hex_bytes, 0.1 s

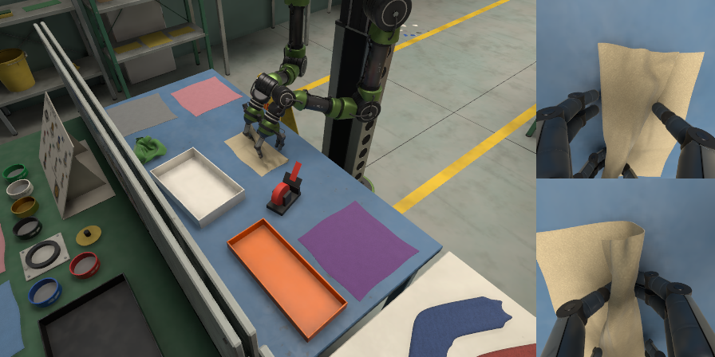R -85 926 1150, 0 100 0, 80 0 60, 11, tips 0 -14 143, 12 14 145, -12 14 145. L -22 914 1042, 0 100 0, -80 0 -60, 72, tips 0 45 145, 12 -44 147, -12 -44 147. Base. Camera 944, -2 72 69, 100 3 0

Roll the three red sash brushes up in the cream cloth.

800800800800800800FEE8008008008008008008008008007FE7FF8218008008006CC800800800800800800800800800800800800
